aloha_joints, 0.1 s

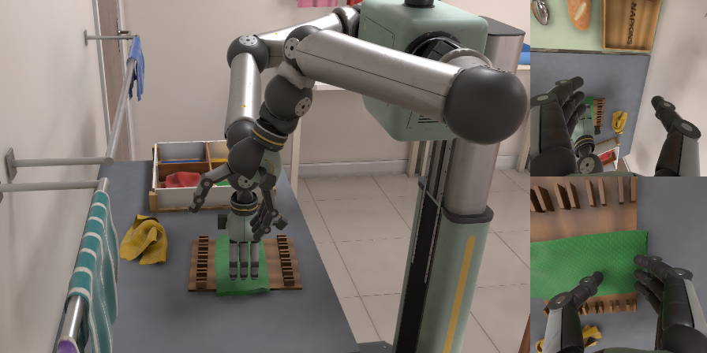R joints 83 -12 -112 75 -68 -2 93, 441 126 47, 0 1 -100, 9 100 1, 44, tips 0 -32 145, 23 30 146, 0 30 147, -23 30 146. L joints 122 73 -110 130 -79 -7 -34, 495 343 308, 42 1 -91, 91 -1 42, 99, tips 0 59 146, 23 -57 147, 0 -58 147, -23 -58 147. Torso joints 802. Base. Camera 571 1188 800, -15 -89 -44, -99 15 3
[2.123, 1.268, -1.913, 2.271, -1.382, -0.123, -0.592, 0.79, 0.000, 0.059, 0.146, 0.023, -0.057, 0.147, 0.000, -0.058, 0.147, -0.023, -0.058, 0.147, 1.449, -0.203, -1.957, 1.311, -1.184, -0.029, 1.628, 0.35, 0.000, -0.032, 0.145, 0.023, 0.030, 0.146, 0.000, 0.030, 0.147, -0.023, 0.030, 0.146, 0.802, 0.000, 0.000, 0.000]

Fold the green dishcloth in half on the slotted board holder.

[2.123, 1.268, -1.913, 2.272, -1.382, -0.123, -0.592, 0.79, 0.000, 0.060, 0.145, 0.023, -0.058, 0.147, 0.000, -0.058, 0.147, -0.023, -0.058, 0.147, 1.430, -0.209, -1.973, 1.285, -1.170, -0.031, 1.602, 0.35, 0.000, -0.032, 0.145, 0.023, 0.030, 0.146, 0.000, 0.030, 0.147, -0.023, 0.030, 0.146, 0.802, 0.000, 0.000, 0.000]
